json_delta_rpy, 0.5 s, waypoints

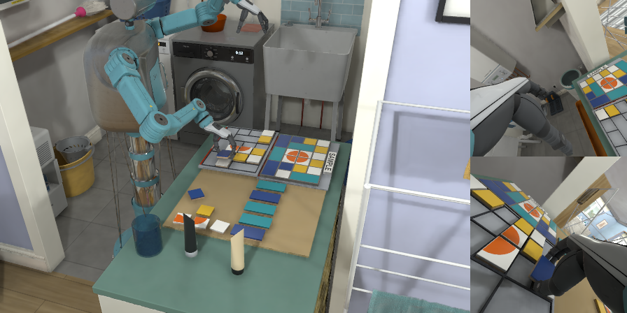R 432 -247 69, 13 -11 -99, 90 -41 16, 48, tips 15 15 124, 21 78 125, 4 78 125. L 538 63 497, 0 0 -100, -100 0 0, 96, tips 15 12 123, 21 -106 124, 4 -106 125. Base. Camera 550 -1942 1084, -4 85 -52, 100 4 -1

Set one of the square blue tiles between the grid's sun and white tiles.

{"right": {"position": {"x": 10.7, "y": 32.4, "z": -6.0}, "rotation": {"roll": -0.6, "pitch": -0.9, "yaw": 9.3}, "grip": 0.35, "thumb": {"thumb_x": 0.6, "thumb_y": 17.0, "thumb_z": -2.8}, "index": {"index_x": 0.5, "index_y": -10.7, "index_z": -0.8}, "middle": {"middle_x": 0.1, "middle_y": -5.6, "middle_z": -1.1}}, "left": {"position": {"x": -0.3, "y": -0.1, "z": 0.2}, "rotation": {"roll": 0.0, "pitch": 0.0, "yaw": -0.1}}, "base": {"forward": -0.1, "left": -0.2, "turn_left": 0.0}}
